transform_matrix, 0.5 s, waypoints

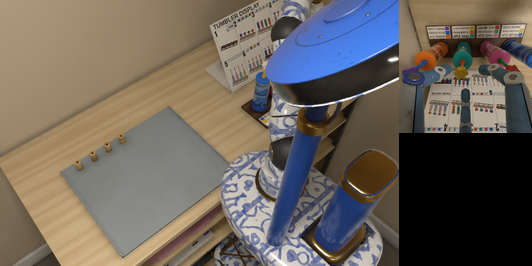R 398 -477 1124, 0 0 -100, 52 85 0, 53, tips 0 -36 146, 30 17 146, -29 17 146. Base. Camera -293 605 2084, 48 -38 -79, -64 -77 -2
matrix: -0.853 0.521 0.004 0.398 0.521 0.853 -0.002 -0.477 -0.005 0.000 -1.000 1.124; gripper: 0.053; thumb: 0.000 -0.036 0.146; index: 0.030 0.017 0.146; middle: -0.029 0.017 0.146
base: 0.000 0.000 0.000

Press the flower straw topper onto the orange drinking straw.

matrix: -0.853 0.521 0.002 0.360 0.521 0.853 0.000 -0.423 -0.002 0.001 -1.000 1.165; gripper: 0.062; thumb: 0.000 -0.039 0.146; index: 0.034 0.019 0.146; middle: -0.034 0.019 0.147
